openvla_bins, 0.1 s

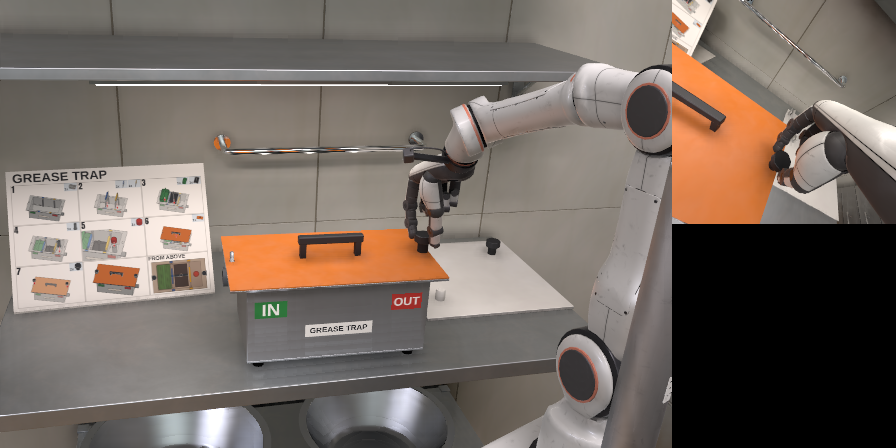R 175 19 1389, -5 92 39, -22 -39 89, 11, tips 5 42 177, 35 86 178, 9 64 99, -14 59 88, -31 57 79. Base. Camera 761, 5 -92 -38

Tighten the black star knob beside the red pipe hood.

128 128 128 128 128 128 0 130 128 127 126 128 128 128 128 128 128 128 128 128 128 128 128 128 128
